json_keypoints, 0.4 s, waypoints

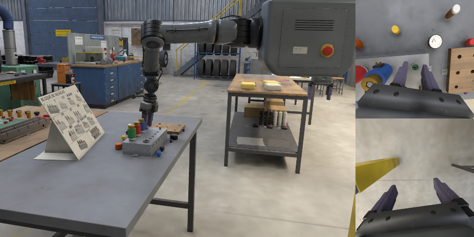R 518 -289 205, 0 0 -100, 0 100 0, 94. L 281 652 81, 7 14 -99, 91 -42 0, 36. Base. Camera -1269 420 485, 97 5 -23, 5 -100 2
{"right": {"points": [518.3, -289.0, 325.3, 518.2, -346.0, 205.3, 518.3, -232.0, 205.3]}, "left": {"points": [272.9, 635.7, 199.5, 306.5, 640.4, 81.1, 255.6, 664.1, 80.9]}, "base": [0.0, 0.0, 0.000]}

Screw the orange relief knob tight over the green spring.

{"right": {"points": [518.1, -289.3, 325.3, 518.1, -346.3, 205.3, 518.2, -232.3, 205.3]}, "left": {"points": [270.4, 636.6, 264.2, 308.8, 639.1, 145.7, 248.3, 667.2, 145.5]}, "base": [-0.2, 0.0, 0.000]}
